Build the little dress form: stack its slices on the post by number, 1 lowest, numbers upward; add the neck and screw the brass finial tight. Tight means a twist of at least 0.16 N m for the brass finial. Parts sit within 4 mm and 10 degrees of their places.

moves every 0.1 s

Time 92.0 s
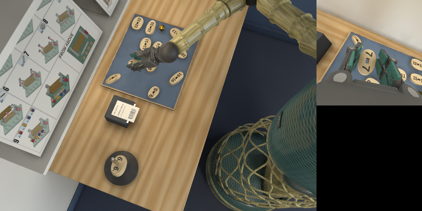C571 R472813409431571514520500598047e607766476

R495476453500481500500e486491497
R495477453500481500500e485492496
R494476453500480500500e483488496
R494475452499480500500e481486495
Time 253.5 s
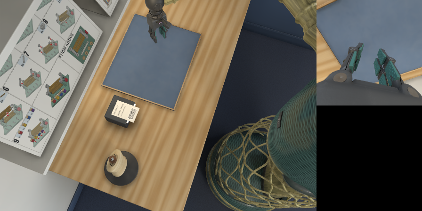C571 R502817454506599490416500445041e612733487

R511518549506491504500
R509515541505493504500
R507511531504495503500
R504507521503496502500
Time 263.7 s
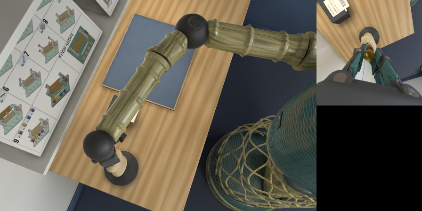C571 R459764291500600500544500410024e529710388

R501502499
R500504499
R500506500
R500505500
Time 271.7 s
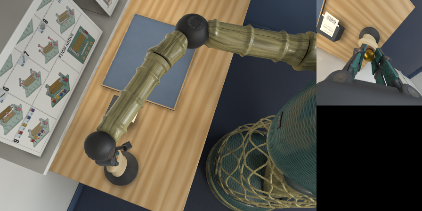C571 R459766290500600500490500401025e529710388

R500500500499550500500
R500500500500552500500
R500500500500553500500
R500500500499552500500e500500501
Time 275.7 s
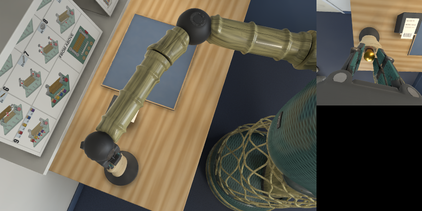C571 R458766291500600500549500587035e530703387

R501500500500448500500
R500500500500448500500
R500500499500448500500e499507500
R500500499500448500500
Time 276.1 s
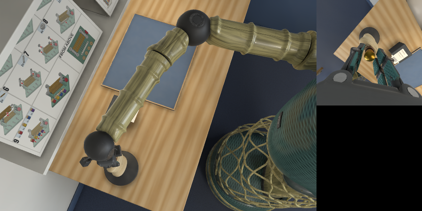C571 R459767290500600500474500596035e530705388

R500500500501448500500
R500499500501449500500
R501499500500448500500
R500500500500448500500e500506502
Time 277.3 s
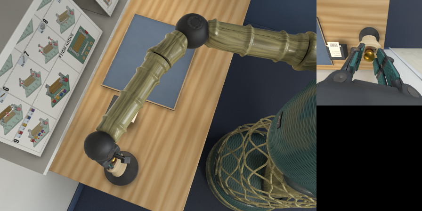C571 R459766290500600500449500414035e529710388

R500500500500449500500
R500500500500448500500
R500500500500459500500
R500500500500480500500
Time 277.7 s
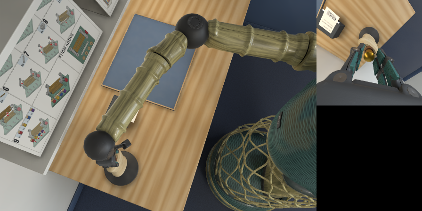C571 R459766291500600500511500401035e529710388

hold
hold
R500500500500500501483
hold
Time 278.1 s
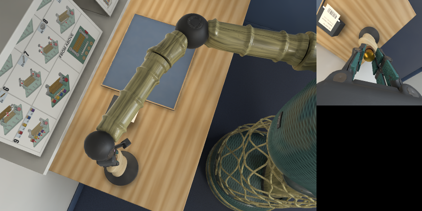C571 R459767291500600500512500401025e529710388

hold
hold
R501499500501504500500
R501499500500522500500e499503499
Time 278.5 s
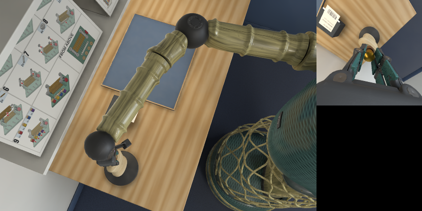C571 R459767291500600500506500400025e529710388

R501499500500541499490
R501499500500550499500
R501499500499552500500
R501499500500552500500
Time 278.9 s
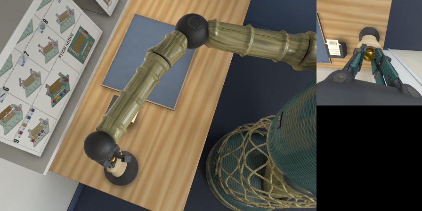C571 R459767290500600500437500422025e529710388

R501499500500552500500
R501499500499552500500
R501499500499552500500e500500501
R501500500500552500500
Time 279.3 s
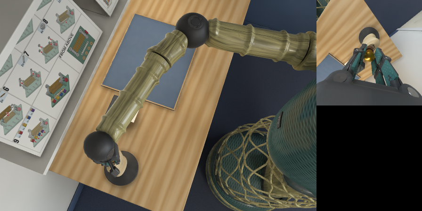C571 R458767290500600500401500489024e529709388

R501500500500552500500
R501500500500552500500
R501500500500552500500
R501500500500552500500
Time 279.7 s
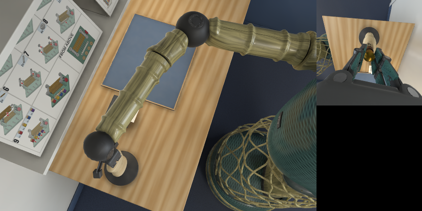C571 R458767290500600500421500562024e529707387

R501500500500552500500e500499500
R501500500500552500500
R501500500500552500500
R502500500500552501500
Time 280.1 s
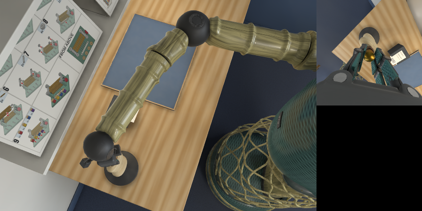C571 R458767291500600500487500599024e529706387

R502500500500552501500
R502500500500552500500
R501500499499551500500e500499500
R501500499499551500500
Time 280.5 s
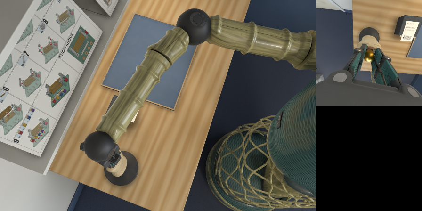C571 R458767291500600500561500580024e530703387

R501500499499552500500
R501500499499552500500
R501500499499552500500
R501500499499552500500
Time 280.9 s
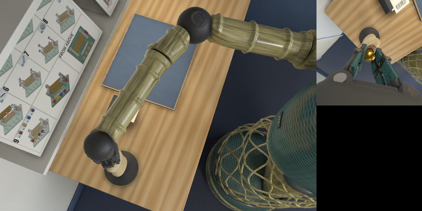C571 R458767291500600500599500514024e530701387

R501500499499549500500
R501500499500530500500
R501500499500510500500
hold
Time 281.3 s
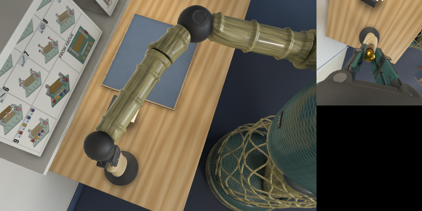C571 R458767291500600500597500477024e530698386

R501500499500500500500
hold
hold
R501500499500499500510
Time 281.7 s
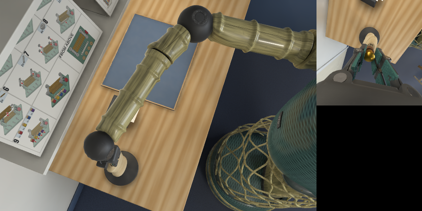C571 R458767291500600500597500477025e530698386

hold
hold
hold
R500499501500496500500
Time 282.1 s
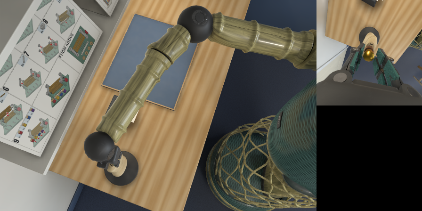C571 R459767290500600500598500478035e530698386

R500499500500478500500e499507501
R500500500500459500500
R500501500500450500500
R500500500500448500500
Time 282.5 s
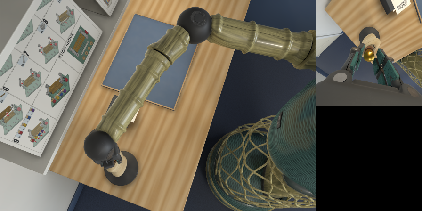C571 R459767291501600500593500537035e530701387

R501499500500448500500
R500499500501449501500
R500500500501448501500
R500500499500448500500e499509501
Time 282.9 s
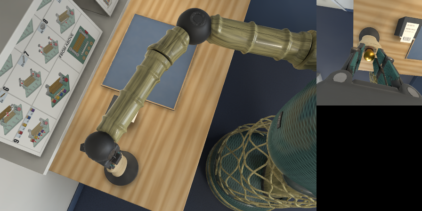C571 R459767291500600500540500592035e530703387

R500500500500448500500
R500501500500448500500
R501500500501448500500
R500499500501448500500
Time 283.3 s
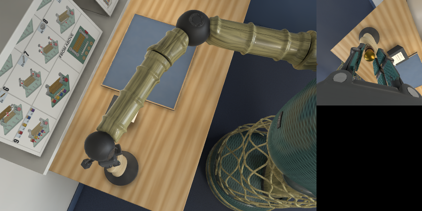C571 R459767290500600500464500593035e529705388

R500499500500448500500
R500500500500449500500e500507502
R500500500500449500500
R500500500501448500500
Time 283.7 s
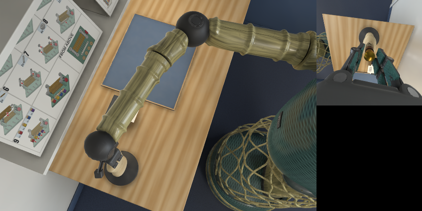C571 R459766291500600500409500542035e529708388

R500500500501448500500
R501500499500448500500
R501500500500448500500e499505500
R500500500501448500500
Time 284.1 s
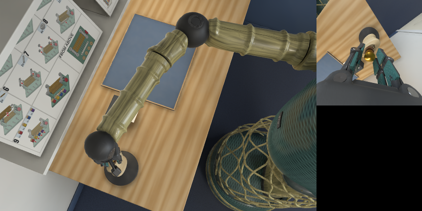C571 R459767291500600500406500466035e529709388

R500500500501448500500
R500499500500448500500
R500499500500449500500e500504501
R500500500500448500500
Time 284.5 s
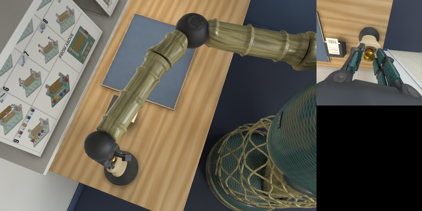C571 R459766291500600500457500410035e529710388

R500501500501448500500
R500500500501451500500
R500499499500470500500
R501500500500490500500
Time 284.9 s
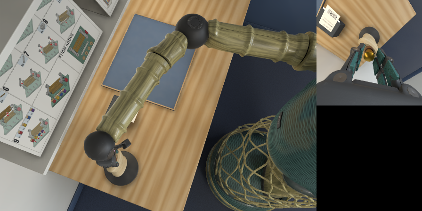C571 R459766290500600500511500401035e529710388

R501500500
R500500500500500500500
hold
hold
R500500500500500500483
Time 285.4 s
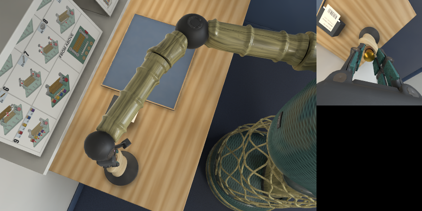C571 R459767291500600500512500401035e529710388

hold
hold
hold
R501500500500504500500
